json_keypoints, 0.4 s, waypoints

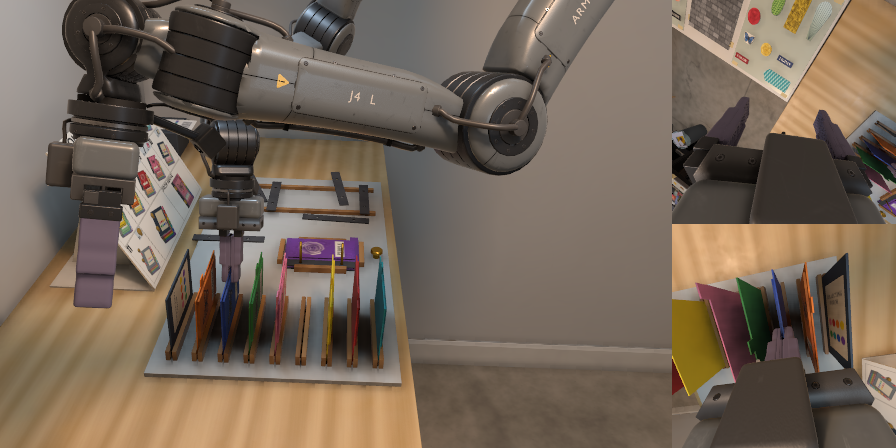R 422 -55 934, 15 31 -94, 89 -45 0, 4. L 635 266 1177, 25 28 -93, -12 -94 -31, 94. Base. Camera 657 779 1496, -39 -78 -48, -90 43 4
{"right": {"points": [403.9, -91.5, 1046.6, 411.4, -49.3, 933.9, 432.7, -59.9, 933.8]}, "left": {"points": [604.9, 232.9, 1288.4, 628.1, 212.2, 1159.2, 641.4, 319.8, 1194.7]}, "base": [0.0, 0.0, 0.000]}

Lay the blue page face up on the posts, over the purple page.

{"right": {"points": [378.4, -141.9, 1119.4, 387.7, -100.5, 1006.6, 405.6, -109.5, 1006.6]}, "left": {"points": [604.8, 232.9, 1288.3, 628.1, 212.2, 1159.2, 641.4, 319.7, 1194.6]}, "base": [0.0, 0.2, 0.000]}
